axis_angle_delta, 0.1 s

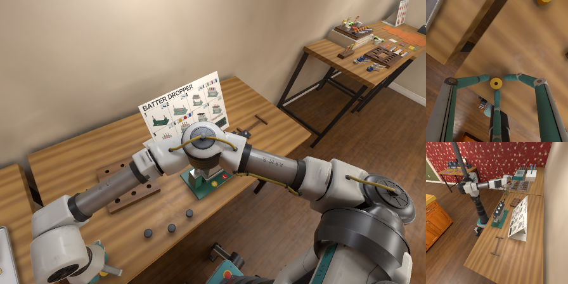R 430 290 876, 0 0 -100, 4 -100 0, 42, tips 0 -28 200, 24 14 199, -24 14 200. Base. Camera 216 175 1627, 34 -53 -78, -73 -67 13

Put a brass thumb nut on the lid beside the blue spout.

position: 0.0 0.0 -0.3; rotation: 0.33 -0.94 0.12 0.1; gripper: 4.2; thumb: 0.0 0.0 0.0; index: 0.0 -0.1 0.0; middle: 0.1 -0.1 0.0
base: 0.0 0.0 0.0
